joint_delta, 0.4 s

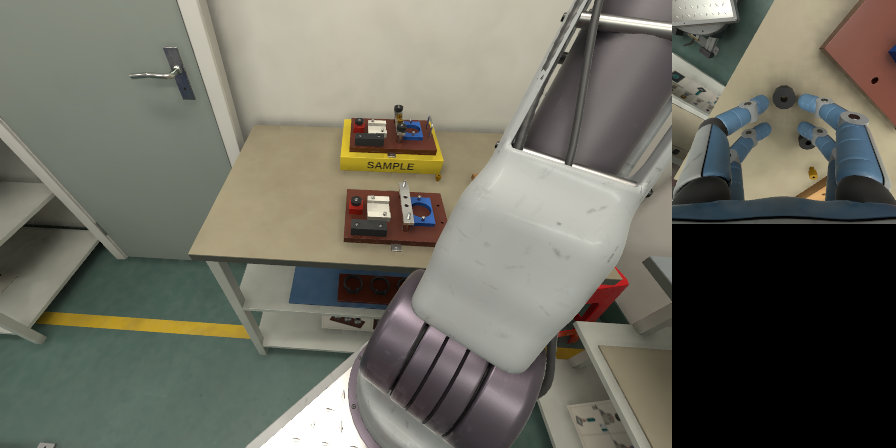R joints 75 27 130 0 22 -73, 399 -400 29, 0 -1 -100, 100 -4 0, 31, tips 18 -24 147, 18 24 146, -18 24 146, -18 -24 146. Torso joints 373. Base. Camera 287 141 543, 52 -42 -74, -63 -78 0

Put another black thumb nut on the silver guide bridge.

R500515501500484506500i500500500m500500500r500500500 B500500500
